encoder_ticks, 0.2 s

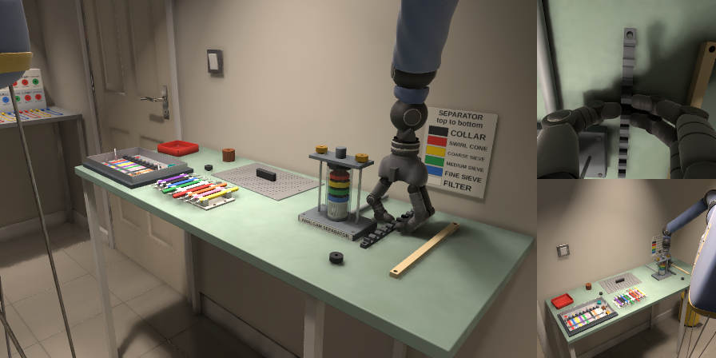R joints 79 88 -122 88 -47 0 -142, 432 -836 853, 0 0 -100, -60 -80 0, 11, tips 0 -19 159, 15 15 160, -15 15 160. Torso joints 933. Base. Camera -481 -652 1267, 94 12 -32, 13 -99 0
2945,3045,659,3053,1516,2052,432,11,0,-19,159,15,15,160,-15,15,160,933,0,0,2048

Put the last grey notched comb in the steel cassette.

2945,3045,660,3053,1516,2052,432,8,0,-16,157,15,13,159,-15,13,159,933,0,0,2048
